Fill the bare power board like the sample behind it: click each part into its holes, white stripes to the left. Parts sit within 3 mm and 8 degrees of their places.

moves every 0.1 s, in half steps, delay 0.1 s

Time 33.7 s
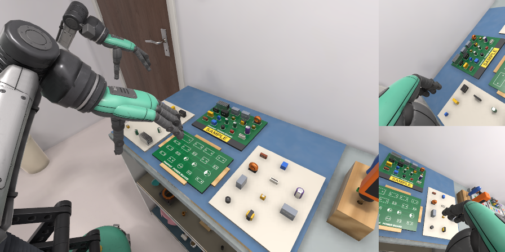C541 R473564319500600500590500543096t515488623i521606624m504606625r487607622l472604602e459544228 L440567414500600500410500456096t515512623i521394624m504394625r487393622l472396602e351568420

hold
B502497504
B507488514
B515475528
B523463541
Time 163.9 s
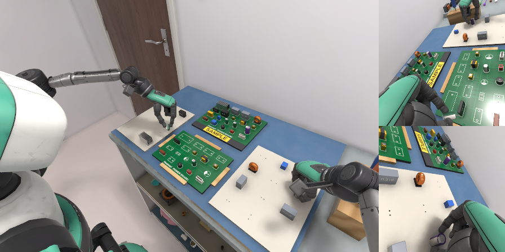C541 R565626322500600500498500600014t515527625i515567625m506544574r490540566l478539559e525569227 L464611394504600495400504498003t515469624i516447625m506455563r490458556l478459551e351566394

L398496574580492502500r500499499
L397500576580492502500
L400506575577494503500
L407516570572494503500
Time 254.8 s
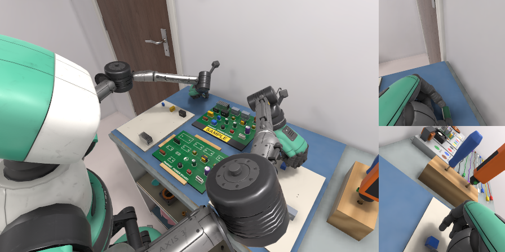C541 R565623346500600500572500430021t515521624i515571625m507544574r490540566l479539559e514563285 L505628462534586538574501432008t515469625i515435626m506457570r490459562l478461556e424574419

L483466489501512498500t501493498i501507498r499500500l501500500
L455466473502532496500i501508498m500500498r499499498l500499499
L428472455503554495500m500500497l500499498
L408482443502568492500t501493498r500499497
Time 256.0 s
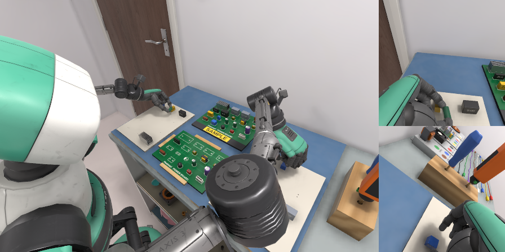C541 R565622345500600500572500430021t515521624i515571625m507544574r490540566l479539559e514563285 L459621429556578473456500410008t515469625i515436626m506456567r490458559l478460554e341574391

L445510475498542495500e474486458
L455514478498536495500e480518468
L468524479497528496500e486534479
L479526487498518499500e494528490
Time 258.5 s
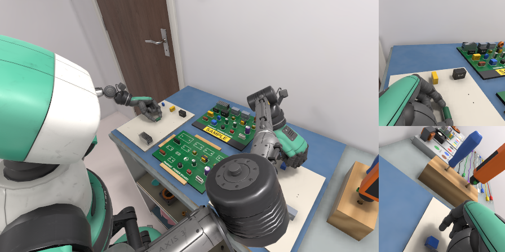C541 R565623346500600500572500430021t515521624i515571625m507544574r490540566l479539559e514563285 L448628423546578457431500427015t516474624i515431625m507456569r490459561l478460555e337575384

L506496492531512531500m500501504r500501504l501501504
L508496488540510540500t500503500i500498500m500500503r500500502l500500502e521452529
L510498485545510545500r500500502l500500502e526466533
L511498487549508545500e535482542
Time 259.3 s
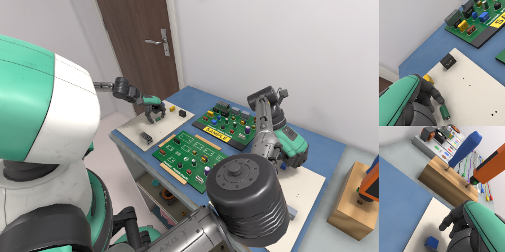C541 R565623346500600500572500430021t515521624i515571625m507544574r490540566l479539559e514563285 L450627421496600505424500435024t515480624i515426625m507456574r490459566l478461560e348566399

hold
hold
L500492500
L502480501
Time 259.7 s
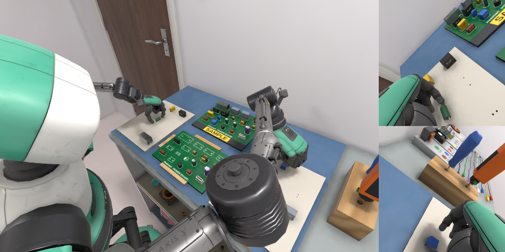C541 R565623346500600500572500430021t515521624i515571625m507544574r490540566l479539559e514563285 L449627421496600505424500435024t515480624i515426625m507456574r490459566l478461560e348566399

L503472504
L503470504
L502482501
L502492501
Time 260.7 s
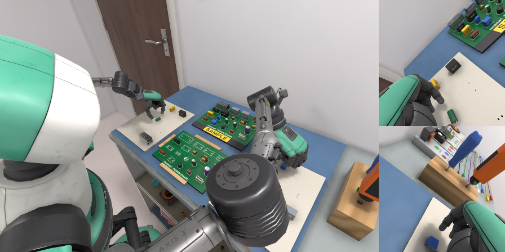C541 R565623345500600500572500430021t515521624i515571625m507544574r490540566l479539559e514563285 L450622422496600505424500435024t515480624i515426625m507456574r490459566l479461560e348566399

R509498487500504500500 L518498500500504500500 B497498509
R512498481500504500500 L525498499500506500500 B496497511
R514498480500506500500 L529500501500506500500 B496497513
R516500477500506500500 L533500501500506500500 B495496515
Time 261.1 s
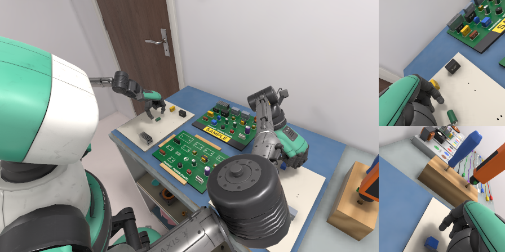C541 R565623345500600500572500430021t515521624i515571625m507544574r490540566l479539559e515563285 L450622422496600504423500436024t515480624i515426625m507456574r490459566l479461560e348568400

R521500472500508500500 L538498501501506498500 B495496517
R521500471500508500500 L542500501501508498500 B494495519
R523496467500508500500 L545498500502508501500 B494495521
R523498467500508500500e509494482 L549498500502508501500 B493494522
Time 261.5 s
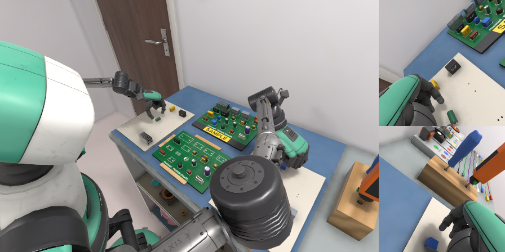C541 R565623345500600500571500430021t515521624i515571625m507544574r490540566l479539559e516563285 L451622422496600504423500436024t515480624i515426625m507456574r490459566l479461560e348570401

R525498463500510500500e509492482 L551498501500510500500 B493494523
R526500462500510500500 L552500499500510500500 B493493524
R529498461500510500500 L554500500501510498500 B493494525
R528500462500510500500 L555500501501510498500 B492494525
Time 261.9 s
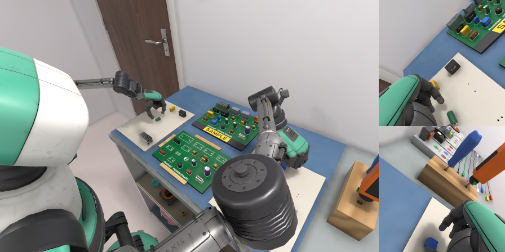C541 R565623345500600500572500430021t515521624i515571625m507544574r490540566l479539559e517562284 L451622422496600504424500435024t515480624i515426625m507456574r490459566l479461560e348574400

R528500462500510500500 L553498502500510500500 B492494524
R525500463500510500500 L551498501500510500500 B492493524
R526498462500510500500 L552498499502510501500 B493493524
R526500462500510500500 L554500500503510499500 B493494524
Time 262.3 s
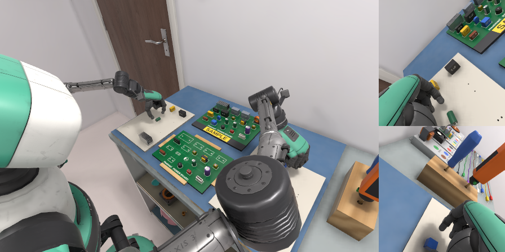C541 R565623345500600500571500430021t515521624i515571625m507544574r490540566l479539559e518563284 L451622422496600504423500436024t515480624i515426625m507456574r490459566l479461560e349577398

R524500465500508500500 L551500501501510498500 B493494522
R522500469498508499500 L544500502500508500500 B493495521
R521498471498508499500e505496485 L540498500500508500500 B494495520
R521498472500508500500e505492485 L538498499501508498500 B495496518
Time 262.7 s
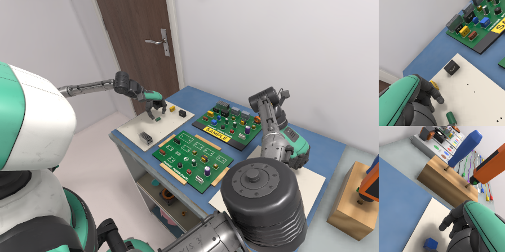C541 R565623345500600500572500430021t515521624i515571625m507544574r490540566l479539559e519563283 L451622422496600505423500436024t515480624i515426625m507456574r490459566l479461560e349580396

R519498476500506500500 L536500500501506498500e530502513 B495496516
R515500479500506500500 L531500500500504500500 B496496514
R512498481 L524496501500504500500 B496497512
R510498485500504500500 L518498500500504500500 B497498509
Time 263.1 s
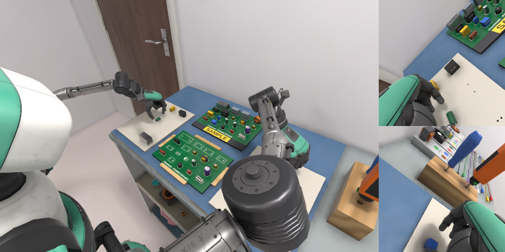C541 R565623345500600500571500430021t515521624i515571625m507544574r490540566l479539559e520562283 L451622422496600504424500435024t515480624i515426625m507456574r490459566l479461560e349581394

R507500490 L515500501 B498498506
R503500495 L508500502 B499499504
hold
R501498498
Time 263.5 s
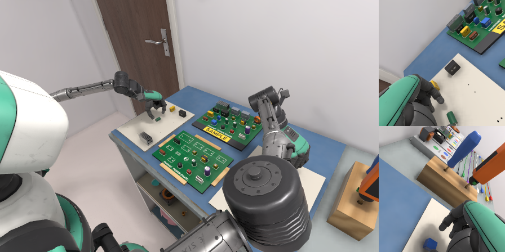C541 R565623345500600500572500430021t515521624i515571625m507544574r490540566l479539559e520562283 L451622422496600504424500435024t515480624i515426625m507456574r490459566l479461560e350581393

hold
hold
hold
L501502498513498511500
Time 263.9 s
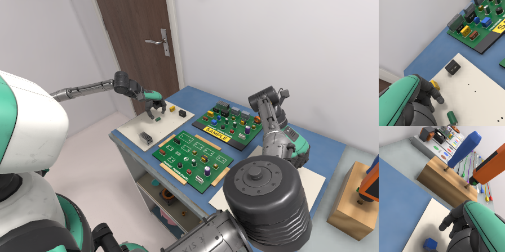C541 R565623345500600500572500430021t515521624i515571625m507544574r490540566l479539559e520562283 L451622422496600504424500435024t515480624i515426625m507456574r490459566l479461560e350581393

L502506496525498521500t500496500i500504500r500500499l500500499
L504510493535496533500t500499500i500501500r500501500l501500500
L504512491541494539500t500496500i500504500
L504516491545494540500t500501500i500499500
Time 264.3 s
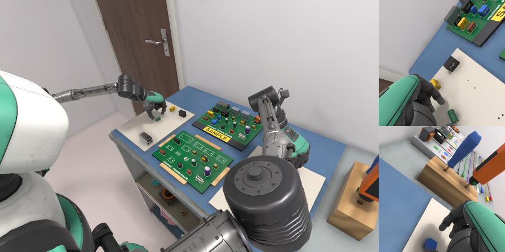C541 R565623345500600500572500430021t515521624i515571625m507544574r490540566l479539559e520562283 L451623422479595522426499433021t515478624i515428625m507456574r490460566l479461559e359583396

L504520493545496540500
L501520494540496536500e565508508
L501518494534496530500e555504505
L499514497521498517500
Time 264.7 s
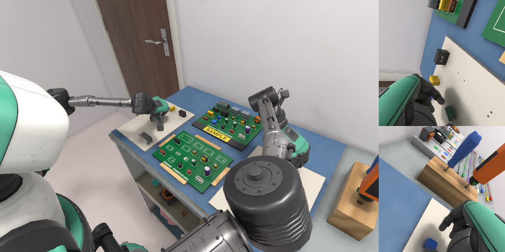C541 R565623345500600500572500430021t515521624i515571625m507544574r490540566l479539559e520562283 L450626421455576546428500430022t515479624i515427625m507456574r490460566l479461560e372585398

L499510497
hold
L498502499
Lr500499500
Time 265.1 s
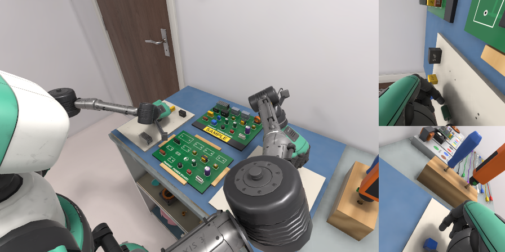C541 R565623345500600500572500430021t515521624i515571625m507544574r490540566l479539559e520562283 L450628421451571550429501430022t515479624i515427625m507456574r490460566l479461560e373585398

hold
Lt500498500i500502500
Lt500492500i500508500
L499502502t500497500i500504500
Lt500495499i500505499m500500499r500500499l500500499
Lt500500501i500502500m499500501l499500500
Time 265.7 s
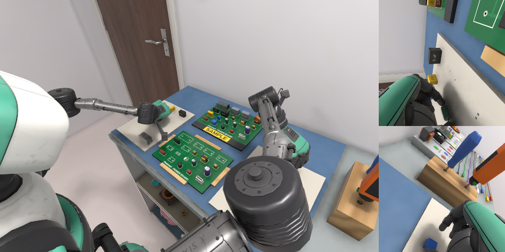C541 R565623345500600500572500430021t515521624i515571625m507544574r490540566l479539559e520562283 L450628421451571550429501430016t515475624i515432625m507456574r490460566l479461560e373585398

Lt500497500i500504500r500501500l500500501
Lt500498501l500500501
Lt500496500i500505500r500500501l501500500
Lt500496500
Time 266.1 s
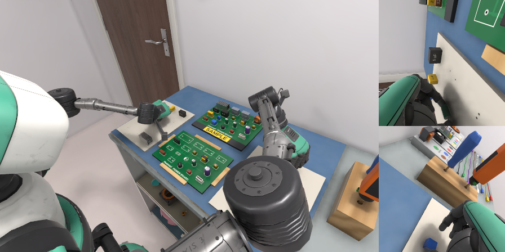C541 R565623345500600500572500430021t515521624i515571625m507544574r490540566l479539559e520562283 L450628421451571550429501430012t515473624i516434626m506457574r490460566l478461560e373585398

Li500503499m500500499r500499500
Lt501492498i501508498m500500497r500500498l500500498
Lt501498500i500502500m500500499r500500499l500500499
Lt501497499i500503499
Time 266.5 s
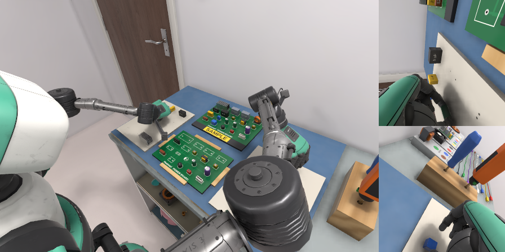C541 R565623345500600500572500430021t515521624i515571625m507544574r490540566l479539559e520562283 L450628421451571550429501430006t515468624i516438625m506456573r490460566l479461559e373585398

Lt501495499i501506499m500500499r500500498l500500499
Lt501500500i500501500m500500501r500500501l500500501
Lt500496499i500505499m500501499r500500499l501500500
Lt501493498i501508497m500500497r500500497l501499498
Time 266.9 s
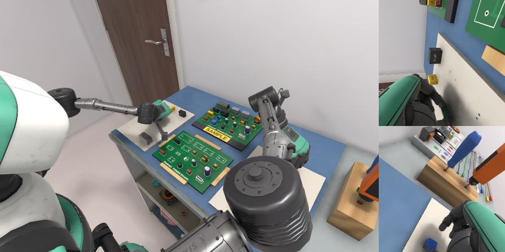C541 R565623344500600500572500430021t515521624i515571625m507544574r490540566l479539559e520562283 L450628421451571550429501430005t515467624i516439625m507456574r490460565l478461559e373585398

Lr500500497
Lt501494499i501506498m500500497r500500497
Li500506499m500500497r500500497l501500498
Li500506498m500500497l500500498
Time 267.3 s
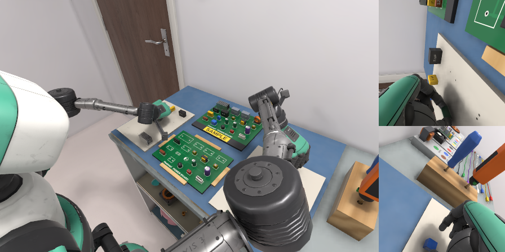C541 R565623345500600500572500430021t515521624i515571625m507544574r490540566l479539559e520562283 L451628421451571550429501430004t515467624i516440625m507456571r491460562l479460556e373585398

Lt501493498r500500497l500500498
Lt501495499i501506499m500500497r499499498l500500498
Lt501497499i500504499l500499498
Lr499498500
